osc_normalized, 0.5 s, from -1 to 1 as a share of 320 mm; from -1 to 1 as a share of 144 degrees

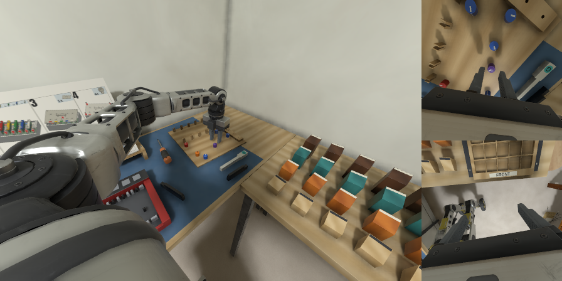R 293 -407 247, 0 0 -100, 0 -100 0, 110. L 533 385 56, 0 0 -100, 9 -100 0, 32. Base. Head 40 37. Camera 106 56 456, 61 51 -61, 64 -77 0

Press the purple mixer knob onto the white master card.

[0.000, 0.000, 0.000, 0.000, 0.000, 0.000, -1.00, -0.005, 0.005, -0.068, -0.002, 0.002, -0.053, 0.43, 0.000, 0.000, 0.000, 0.000, 0.000]
